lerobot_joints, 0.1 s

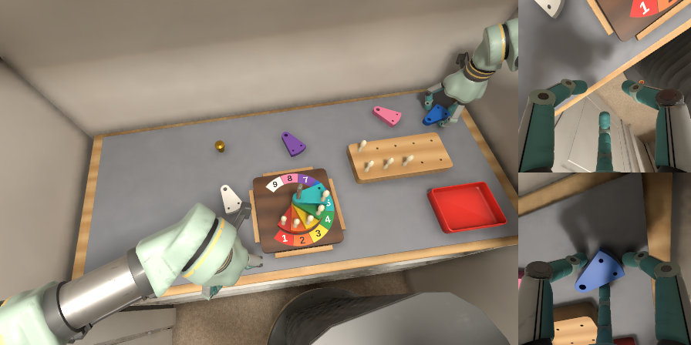R joints 95 41 -122 44 -92 87 -60, 606 -474 26, 1 0 -100, -84 -54 -1, 55, tips 0 -35 146, 31 18 146, -30 18 146. L joints 110 51 -107 132 -111 96 -57, 372 217 124, 0 -1 -100, -28 -96 0, 55, tips 0 35 147, 30 -18 146, -31 -18 146. Torso joints 299. Base. Camera 284 151 683, 43 -9 -90, -30 -95 -5
{"right_j1.pos": 94.9, "right_j2.pos": 41.4, "right_j3.pos": -121.5, "right_j4.pos": 44.3, "right_j5.pos": -91.5, "right_j6.pos": 86.6, "right_j7.pos": -59.5, "right_grip.pos": 39, "right_thumb_x.pos": 0.0, "right_thumb_y.pos": -35.3, "right_thumb_z.pos": 146.4, "right_index_x.pos": 31.0, "right_index_y.pos": 18.2, "right_index_z.pos": 146.3, "right_middle_x.pos": -30.5, "right_middle_y.pos": 17.6, "right_middle_z.pos": 146.4, "left_j1.pos": 110.2, "left_j2.pos": 50.7, "left_j3.pos": -107.3, "left_j4.pos": 131.5, "left_j5.pos": -110.8, "left_j6.pos": 96.2, "left_j7.pos": -57.5, "left_grip.pos": 39, "left_thumb_x.pos": 0.0, "left_thumb_y.pos": 35.3, "left_thumb_z.pos": 146.7, "left_index_x.pos": 30.4, "left_index_y.pos": -17.9, "left_index_z.pos": 146.2, "left_middle_x.pos": -30.8, "left_middle_y.pos": -17.9, "left_middle_z.pos": 146.2, "t1.pos": 299.1, "forward.pos": 0.0, "left.pos": 0.0, "turn_left.pos": 0.0}

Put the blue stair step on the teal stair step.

{"right_j1.pos": 95.2, "right_j2.pos": 41.6, "right_j3.pos": -121.6, "right_j4.pos": 44.9, "right_j5.pos": -91.7, "right_j6.pos": 86.6, "right_j7.pos": -59.0, "right_grip.pos": 39, "right_thumb_x.pos": 0.0, "right_thumb_y.pos": -35.6, "right_thumb_z.pos": 146.2, "right_index_x.pos": 31.0, "right_index_y.pos": 18.1, "right_index_z.pos": 146.1, "right_middle_x.pos": -31.1, "right_middle_y.pos": 18.1, "right_middle_z.pos": 146.1, "left_j1.pos": 110.2, "left_j2.pos": 50.7, "left_j3.pos": -107.3, "left_j4.pos": 131.5, "left_j5.pos": -110.8, "left_j6.pos": 96.2, "left_j7.pos": -57.5, "left_grip.pos": 38, "left_thumb_x.pos": 0.0, "left_thumb_y.pos": 35.3, "left_thumb_z.pos": 146.8, "left_index_x.pos": 30.2, "left_index_y.pos": -17.7, "left_index_z.pos": 146.2, "left_middle_x.pos": -30.3, "left_middle_y.pos": -17.9, "left_middle_z.pos": 146.1, "t1.pos": 299.1, "forward.pos": 0.1, "left.pos": 0.2, "turn_left.pos": 0.0}
